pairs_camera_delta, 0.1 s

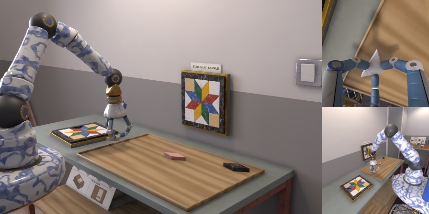R -185 127 1457, 3 98 22, 67 15 -73, 27, tips 0 -23 132, 18 10 133, -19 10 132. Base. Camera 491, -2 -98 -22

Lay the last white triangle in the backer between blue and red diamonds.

position x=-9 y=-4 z=+11 grip=-15 thumb thumb_x=+0 thumb_y=+5 thumb_z=-3 index index_x=-8 index_y=-5 index_z=-5 middle middle_x=+7 middle_y=-4 middle_z=-5 | base forward=+0 left=+0 turn_left=+0.0
